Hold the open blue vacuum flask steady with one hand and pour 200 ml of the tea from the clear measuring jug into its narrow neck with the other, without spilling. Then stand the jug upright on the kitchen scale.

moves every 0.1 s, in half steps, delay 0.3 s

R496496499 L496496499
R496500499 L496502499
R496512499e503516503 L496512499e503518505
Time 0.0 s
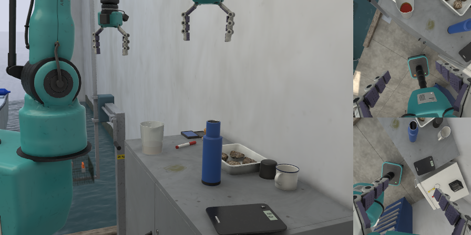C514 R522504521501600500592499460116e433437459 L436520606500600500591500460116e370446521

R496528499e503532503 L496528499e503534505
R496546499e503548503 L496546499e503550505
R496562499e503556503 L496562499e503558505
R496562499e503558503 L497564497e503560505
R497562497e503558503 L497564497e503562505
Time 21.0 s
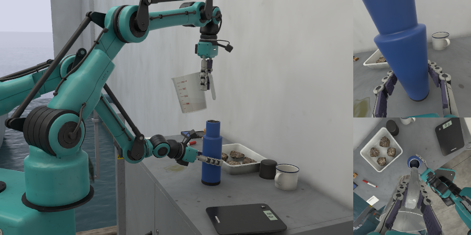C514 R529545588500600500450500413019e464492503 L537620585581535547551500414072e422527525

R591510399477526471500
R589532407475524472500
R580554417476522474500
R570570431477520477500
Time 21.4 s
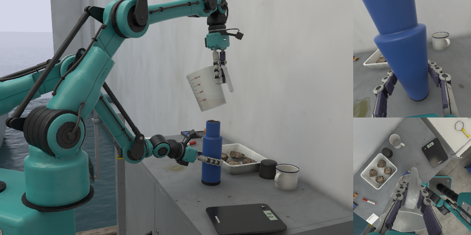C514 R541538575512599491441500419019e464488499 L537620585581535547551500414072e422527525

R554576449481516480500
R539572465486514484500
R522560481489510488500
R509546492
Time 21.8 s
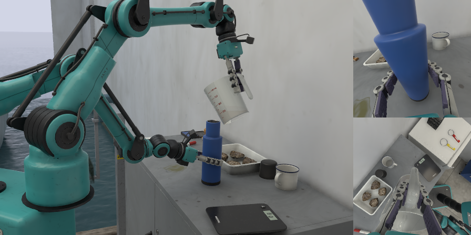C514 R556545560526593475431500428018e466488497 L537620585581535547551500414072e422527525

R498528499
hold
hold
hold
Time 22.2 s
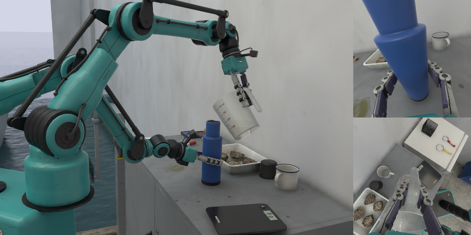C514 R562556556531589466426500432018e468491499 L537620585581536547551500414072e422527525

hold
R495496503497500497500
R491496508493500494500
R488498513490500491500
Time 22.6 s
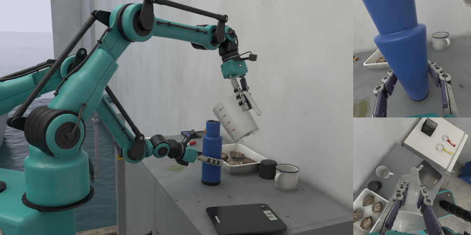C514 R561558556531589466426500433018e468491499 L537620585581536547551500414072e422527525

R483496516489500488500
R482494518485500485500
R480490517484500485500
R482484518482500484500
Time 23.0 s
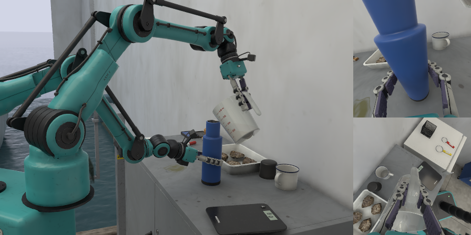C514 R561558557533587463426500433018e468492501 L537620585581536547551500414072e422527525

R480478517482500484500
R483478516482500482500 L499496498
R483476516482500482500
R484480514485500485500
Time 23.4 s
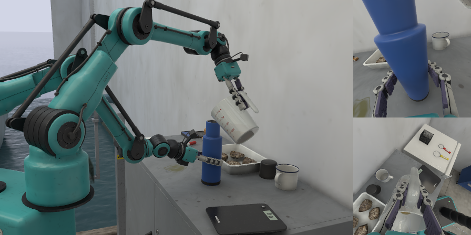C514 R559558560540581456426500433017e467494504 L537619585581536547551499414072e422527525

R486482513487500488500
R487484511490502491500
R487484509490502491500
R487484509492500491500
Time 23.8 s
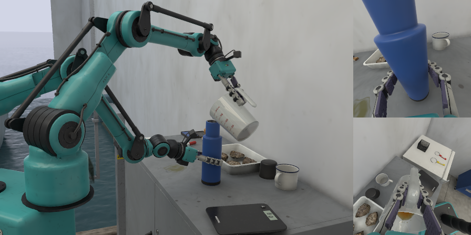C514 R557555562546573449426500433016e465496508 L537619585581536547551499414072e422527525

R488486507492500491500
R490486505493500494500
R491488504493500494500
R493488504
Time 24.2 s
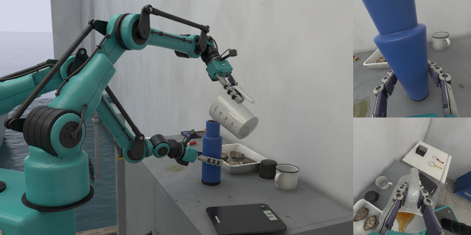C514 R556553563549568446426500433016e464497510 L537620585581536547551500414072e422527525

R493490502495500496500
R493490502497500497500
R493490502497500497500
R493490502497500497500
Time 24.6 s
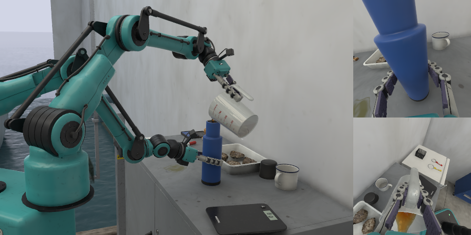C514 R555552565551564443426500433016e464498511 L537620585581536547551500414072e422527525

R494490500497500497500
R494490500497500495500
R494490500497500495500
R493490502497500495500
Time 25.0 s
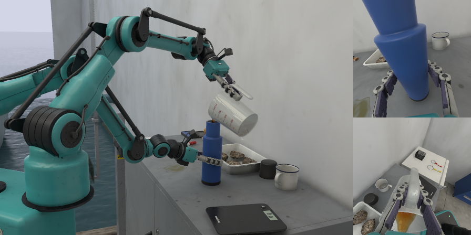C514 R554551565552562442426500433016e463499512 L537620584581536547551500414072e422527525

R493490502497500497500
R493490502497500497500
R493490502497500497500
R491490502497500497500
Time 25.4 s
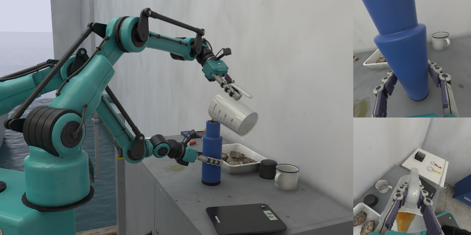C514 R554551565554560441426500433016e463499513 L537620584581536547551500414072e422527525

R491490502497500497500
R491490504495500496500
hold
R493490504495500496500
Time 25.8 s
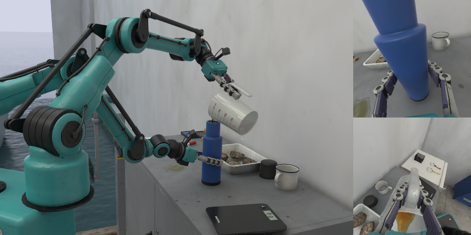C514 R554550566554559440426500433016e463500513 L537620584581536547551500414072e422527525

R493490502497500495500
R493490502497500495500
R493490502497500495500
R491490502495500496500
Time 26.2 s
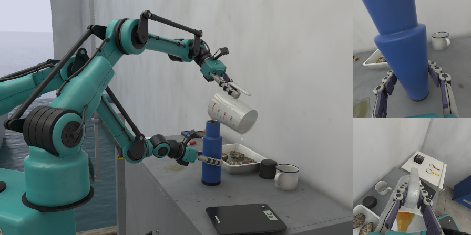C514 R553550567555556438426500433016e463501514 L537620584581536547551500414072e422527525

R493490504495500496500
hold
R494492500
hold
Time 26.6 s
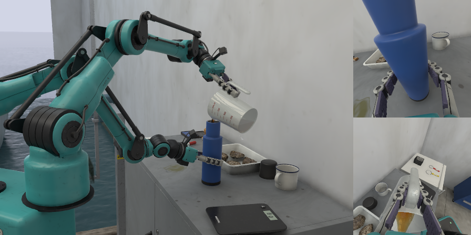C514 R552549567556554438426500433016e462501515 L537620584581536547551500414072e422527525

hold
hold
hold
R496494499
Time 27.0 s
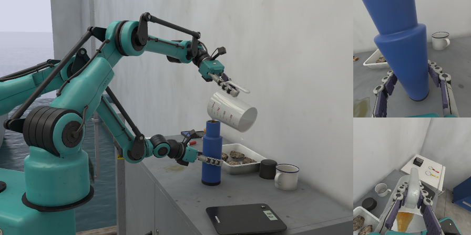C514 R552548568557552437426500433016e462502516 L537620584581536547551500414072e422527525

R496494501499500498500
hold
R494492500
R494492500499500498500
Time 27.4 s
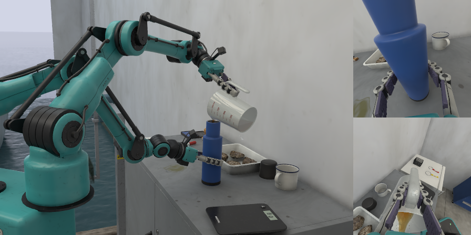C514 R552548568557552437426500433016e462502515 L537620584581536547551500414072e422527525

R494492500
R494492500497500497500
hold
R493494502
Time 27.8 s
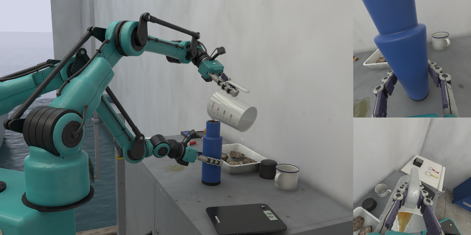C514 R552548568557551436426500433016e462502516 L537620584581536547551500414072e422527525

R495492503499500498500
R495492503499500498500
hold
R494494500497500497500
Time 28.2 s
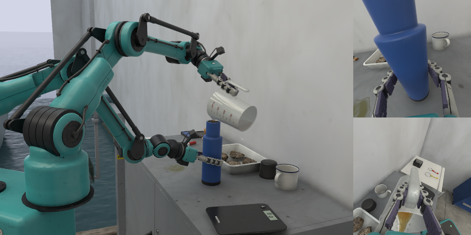C514 R551548568558550436426500433016e462502516 L537620584581536547551500414072e422527525

R494494500
R494494500
R494492500499500498500
hold
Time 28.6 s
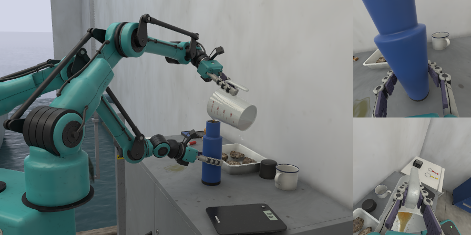C514 R551548569558549435426500433016e462503517 L537620584581536547551500414072e422527525

R497494497500500500500
R502500492505500505500
R508504486512500510500
R514510479516500515500
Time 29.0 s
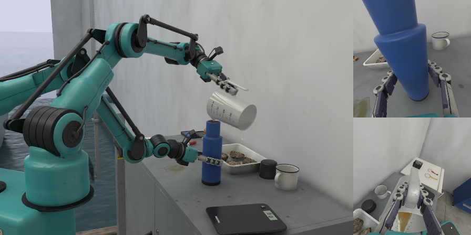C514 R551547569559548435426500433016e461503517 L537620584581536547551500414072e422527525

R515512475522500519500
R515514475522500519500
R515512475522500519500
R512508481516500515500
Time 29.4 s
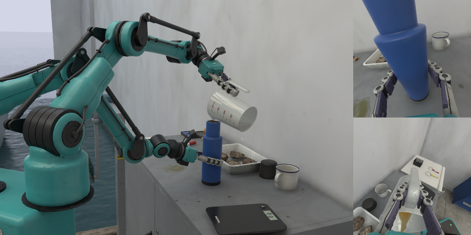C514 R552548568557553437426500433016e462502515 L537620584581536547551500414072e422527525

R508504486512500510500
R502500492507500506500
hold
R497496497502500501500
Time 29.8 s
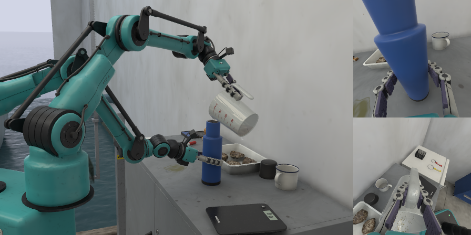C514 R555551564552564443426500433016e464498511 L537620584581536547551500414072e422527525

hold
hold
hold
hold
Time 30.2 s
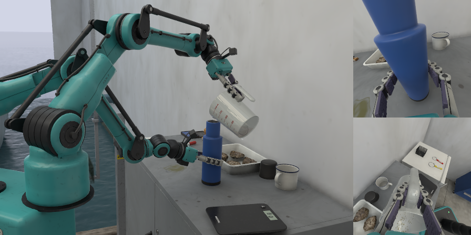C514 R556552563549568445426500433016e464497510 L537620584581536547551500414072e422527525

R496494499
L498496499500500500540
L498496499500500500540
R497494497 L498496499500500500540
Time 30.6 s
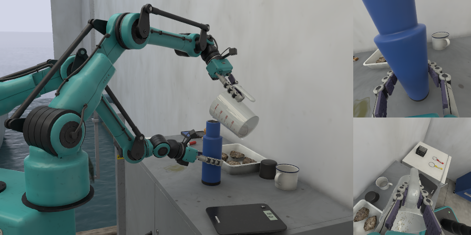C514 R556552563549568446426500433016e464497509 L537620584581536547551500414072e422527525

R499494496502500501500 L496496499500500500529
R500494492503500503500
R504496487505500505500
R506498481509502507500
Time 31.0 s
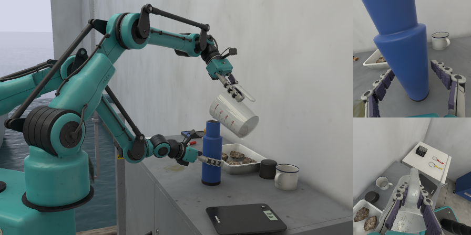C514 R556552563549568446426500433016e464497509 L537620585581536547551500414098e422527525

R507506467514504510500 L493494496
R509516448520508516500 L484490491
R508530427525514522500 L463480477
R503542409530518525500 L432466460
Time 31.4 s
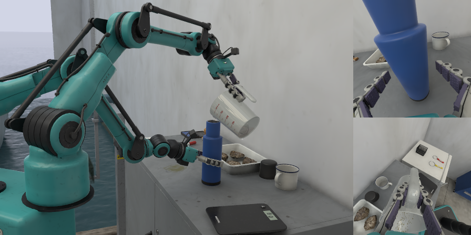C514 R557552562548570447426500433016e465496508 L537620585581536547551500414116e422527525

R500554398536522527500 L414458450
R494562390538524526500 L407454448
R490568389540526526500 L416458453
R488570390539528524500 L430464461
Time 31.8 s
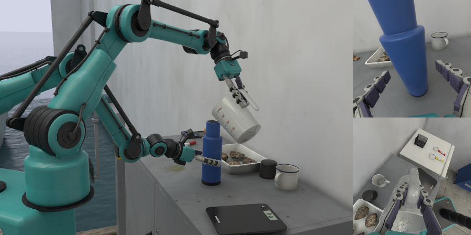C514 R559557553537580453422500438016e466491501 L533618582581536547551500414116e421523524

R488574390539528524500 L444470469
R486576390540528522500 L457476477
R484578389542528520500 L466480482
R484580387543530518500 L471482483
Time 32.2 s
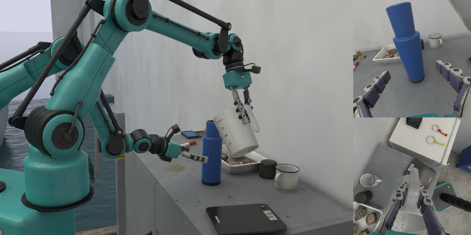C514 R558566538522591466415500447016e467484489 L521612576581536547551500414116e416513522

R484582387543530517500 L477482487
R484586387542530514500 L481484488
R485588392542528512500 L484486491
R484590396541528510500 L486486492
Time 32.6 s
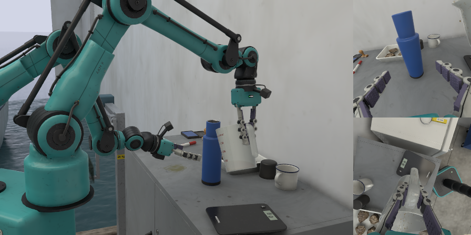C514 R557581519506599487408500462016e467480478 L514609572581536547551500414116e414508520

R485588406537524509500 L488486492
R488586419531522507500 L490486493
R489580437524516505500 L490488493
R492576454518512503500 L491488493
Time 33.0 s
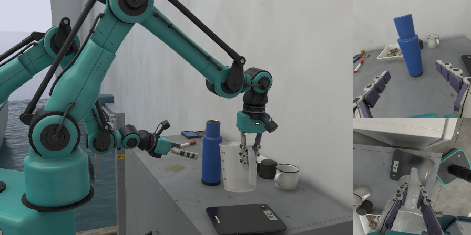C514 R555595502498600509403500477016e471480469 L512607570581536547551500414116e413506520

R494566471 L491490493
R494554484
R496538493502502501500
R497522497
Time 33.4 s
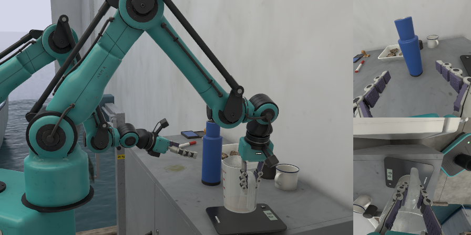C514 R554609492497597524401500487016e478484463 L511606569581536547551500414116e412505519

hold
hold
hold
hold
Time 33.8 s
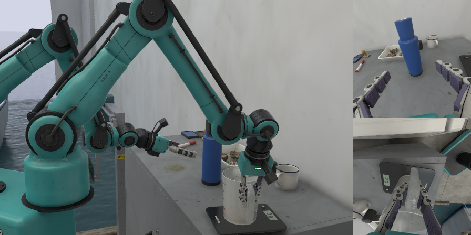C514 R553617490497597526401500488016e483488463 L510605569581536547551500414116e412504519

hold
hold
R496498499500500500540
R496498499500500500540
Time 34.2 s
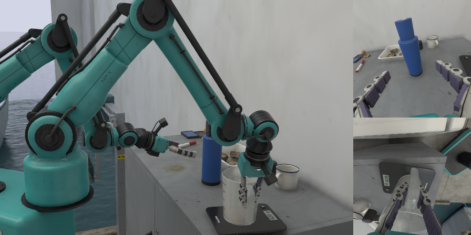C514 R553617490497596527401500488016e484488462 L510605569581536547551500414116e412504519

R497498497500500500540
R499494498500500500540
R499488498500500500540
R497480495500500500540
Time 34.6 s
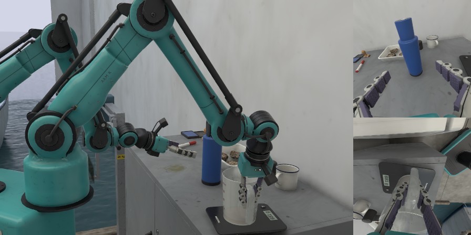C514 R553617490497596527401500488024e484488462 L510605569581536547551500414116e412504519

R498462491500500500540
R499440483501500498540
R500412477501500498540
R500392471501500498521
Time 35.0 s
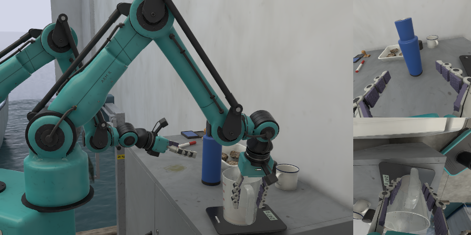C514 R553617489497596527401500488059e483488462 L510605569581536547551500414116e412504519

R501378469
R500374471
R499382473500500500500
R498398477
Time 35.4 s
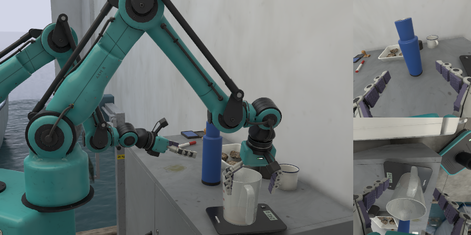C514 R554606487497596527401500488115e477482460 L510605569581536547551500414116e412504519

R499426483
R499450489
hold
hold
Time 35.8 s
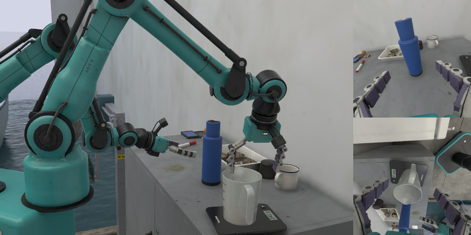C514 R554588482497596527401500488116e466476458 L510605569581536547551500414116e412504519

hold
hold
hold
hold
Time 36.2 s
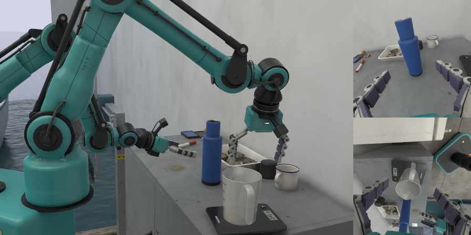C514 R554582481497596527401500488116e463475457 L510605569581536547551500414116e412504519

hold
hold
hold
hold
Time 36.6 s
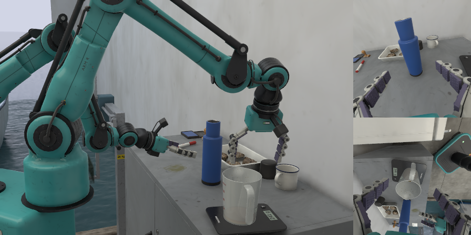C514 R554582481497596527401500488116e463475457 L510605569581536547551500414116e412504519

hold
hold
hold
hold
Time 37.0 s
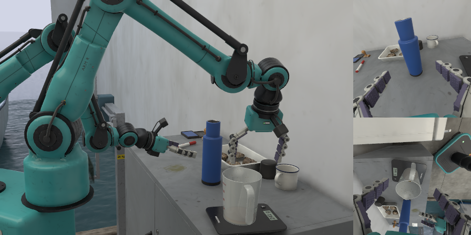C514 R554582481497596527401500488116e463475457 L510605569581536547551500414116e412504519

hold
hold
hold
hold
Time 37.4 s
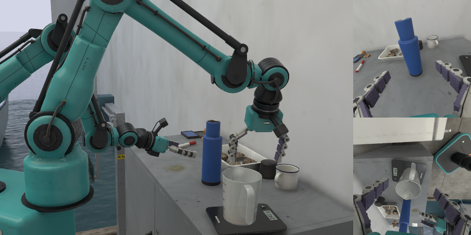C514 R554582481497596527401500488116e463475457 L510605569581536547551500414116e412504519

hold
hold
hold
hold
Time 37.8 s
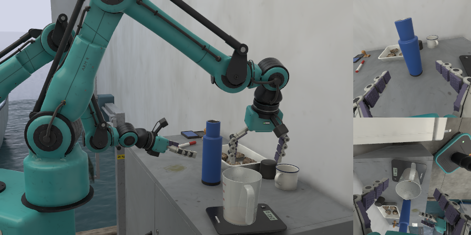C514 R554582481497596527401500488116e463475457 L510605569581536547551500414116e412504519

done
